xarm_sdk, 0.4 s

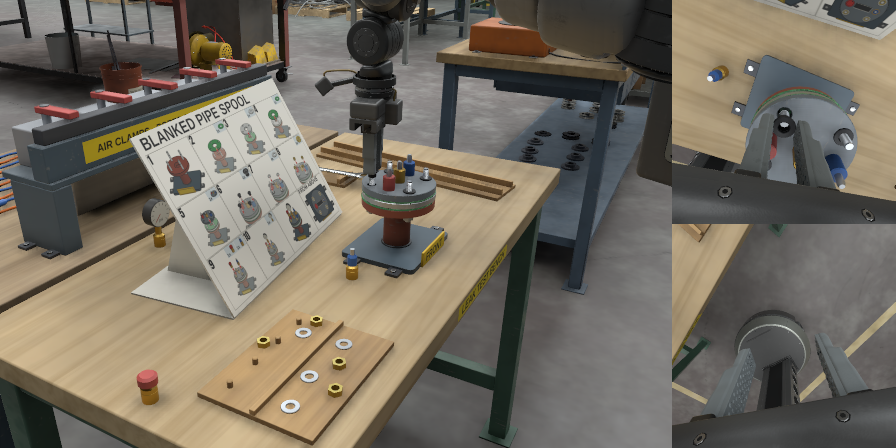R 426 -328 318, 0 0 -100, -27 -96 0, 57. L 605 147 165, 0 0 -100, 55 -84 0, 20. Base. Camera -201 807 541, 73 -53 -42, -59 -81 0
right.set_servo_cartesian([426.0, -328.5, 317.9, -180.0, -0.1, -15.5])
right.set_gripper_position(443)
left.set_servo_cartesian([605.1, 146.7, 165.2, -179.9, 0.0, 33.0])
left.set_gripper_position(158)
base.move(0.0, 0.0, 0.0)

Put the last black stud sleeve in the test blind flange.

right.set_servo_cartesian([425.9, -328.7, 317.8, -180.0, -0.1, -15.5])
left.set_servo_cartesian([605.5, 146.2, 143.1, -180.0, 0.0, 33.0])
left.set_gripper_position(129)
